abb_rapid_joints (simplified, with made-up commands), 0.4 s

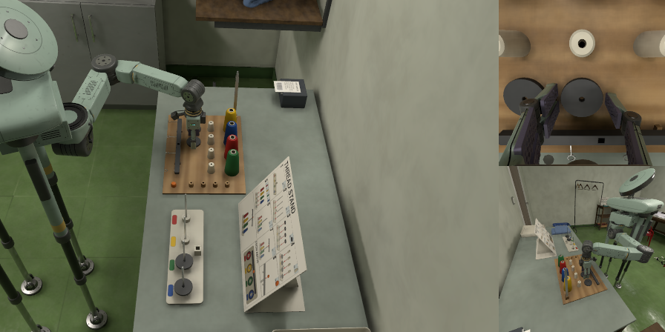R joints -65 93 85 114 86 93 151, 671 61 829, 0 0 -100, -35 -94 0, 64. Torso joints 615. Base. Camera 230 -1210 2187, 33 58 -74, 91 -41 8
MoveAbsJ [-65.0,92.6,85.4,114.1,85.7,93.0,151.5], v10, fine, tool0;
g_MoveTo 63.7;
Set_torso [614.9];
Set_base [0.0,0.0,0.0];

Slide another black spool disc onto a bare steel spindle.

MoveAbsJ [-65.1,92.5,85.6,114.2,85.8,92.9,151.5], v10, fine, tool0;
g_MoveTo 48.6;
Set_base [-0.1,0.1,0.0];
